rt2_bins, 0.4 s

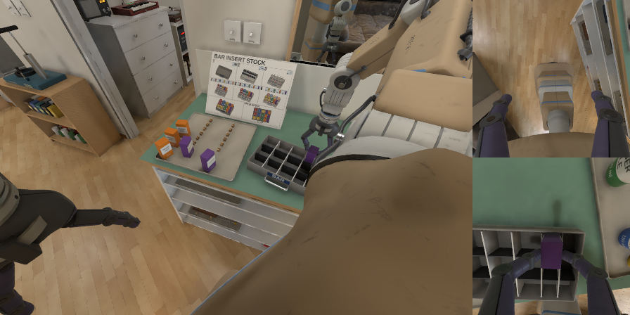R 164 -640 93, 0 -1 -100, -99 -13 0, 29, tips 0 -23 146, 0 23 146. L 283 24 310, 0 0 -100, 0 -100 0, 126, tips 0 75 146, 0 -74 147. Base. Head -50 48. Camera 71 -64 609, 43 -51 -75, -77 -64 0

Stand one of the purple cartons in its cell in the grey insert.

0 128 128 123 128 128 128 226 128 123 130 128 135 130 128 128 128 128 128 128 0 128 128 128 128 128 128 128 128 128 128 128
